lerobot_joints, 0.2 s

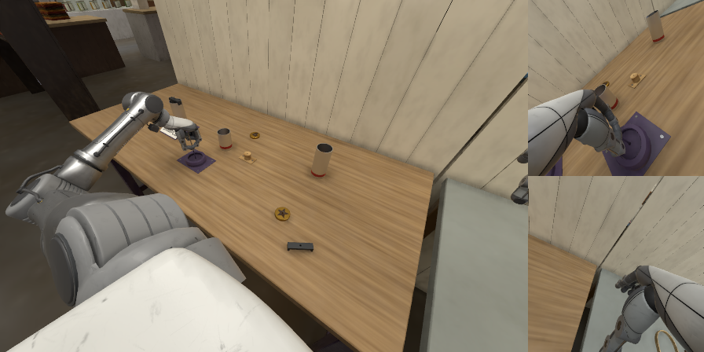R joints 105 50 -67 104 -101 94 -100, 557 -40 333, 0 0 -100, 100 -8 0, 104, tips 9 -10 133, 25 112 135, 7 113 135, -11 113 131. L joints -34 60 50 102 87 -73 -25, 314 739 69, 2 -2 -100, -100 10 -2, 0, tips 18 -44 123, 22 -52 123, 7 -49 68, -11 -46 60. Torso joints 644. Base. Camera 106 63 545, 47 54 -70, 75 -66 0
{"right_j1.pos": 105.3, "right_j2.pos": 50.5, "right_j3.pos": -66.7, "right_j4.pos": 104.4, "right_j5.pos": -101.5, "right_j6.pos": 94.1, "right_j7.pos": -100.0, "right_grip.pos": 100, "right_thumb_x.pos": 8.8, "right_thumb_y.pos": -10.0, "right_thumb_z.pos": 133.1, "right_index_x.pos": 24.9, "right_index_y.pos": 112.2, "right_index_z.pos": 134.9, "right_middle_x.pos": 6.5, "right_middle_y.pos": 112.7, "right_middle_z.pos": 135.3, "right_ring_x.pos": -11.4, "right_ring_y.pos": 113.1, "right_ring_z.pos": 131.3, "left_j1.pos": -33.7, "left_j2.pos": 60.2, "left_j3.pos": 49.6, "left_j4.pos": 102.4, "left_j5.pos": 87.1, "left_j6.pos": -73.4, "left_j7.pos": -24.7, "left_grip.pos": 0, "left_thumb_x.pos": 18.4, "left_thumb_y.pos": -43.7, "left_thumb_z.pos": 123.1, "left_index_x.pos": 21.5, "left_index_y.pos": -52.2, "left_index_z.pos": 122.6, "left_middle_x.pos": 6.6, "left_middle_y.pos": -48.6, "left_middle_z.pos": 67.9, "left_ring_x.pos": -10.7, "left_ring_y.pos": -46.3, "left_ring_z.pos": 60.0, "t1.pos": 643.5, "forward.pos": 0.0, "left.pos": 0.0, "turn_left.pos": 0.0}

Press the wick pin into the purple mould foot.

{"right_j1.pos": 105.3, "right_j2.pos": 50.1, "right_j3.pos": -66.8, "right_j4.pos": 104.0, "right_j5.pos": -101.6, "right_j6.pos": 94.1, "right_j7.pos": -100.1, "right_grip.pos": 100, "right_thumb_x.pos": 8.8, "right_thumb_y.pos": -9.9, "right_thumb_z.pos": 133.1, "right_index_x.pos": 24.9, "right_index_y.pos": 112.2, "right_index_z.pos": 134.9, "right_middle_x.pos": 6.5, "right_middle_y.pos": 112.7, "right_middle_z.pos": 135.4, "right_ring_x.pos": -11.4, "right_ring_y.pos": 113.0, "right_ring_z.pos": 131.4, "left_j1.pos": -33.2, "left_j2.pos": 59.6, "left_j3.pos": 48.5, "left_j4.pos": 101.5, "left_j5.pos": 86.8, "left_j6.pos": -72.7, "left_j7.pos": -25.7, "left_grip.pos": 0, "left_thumb_x.pos": 20.5, "left_thumb_y.pos": -59.0, "left_thumb_z.pos": 116.7, "left_index_x.pos": 22.0, "left_index_y.pos": -42.3, "left_index_z.pos": 115.9, "left_middle_x.pos": 6.8, "left_middle_y.pos": -48.7, "left_middle_z.pos": 67.7, "left_ring_x.pos": -10.7, "left_ring_y.pos": -45.4, "left_ring_z.pos": 60.6, "t1.pos": 643.1, "forward.pos": 0.0, "left.pos": 0.0, "turn_left.pos": 0.0}
